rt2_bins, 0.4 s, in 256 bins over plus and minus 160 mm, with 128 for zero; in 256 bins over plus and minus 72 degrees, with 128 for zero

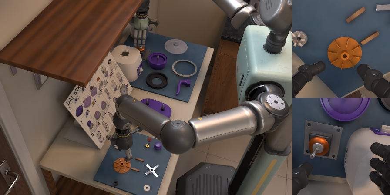R 593 -467 172, -1 -1 -100, 0 100 -1, 81, tips 0 -50 145, 23 49 146, 0 49 146, -23 49 146. L 568 235 95, 0 -1 -100, -62 79 -1, 44, tips 0 32 144, 23 -103 129, 0 -30 146, -23 -101 131. Base. Camera 427 989 1291, 5 -67 -74, -99 -13 5

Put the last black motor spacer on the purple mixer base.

0 128 129 128 128 128 128 89 128 128 128 128 128 128 128 128 128 128 128 128 138 197 116 128 128 137 166 128 128 128 128 128 128 128 128 128 128 128 128 128 128 128
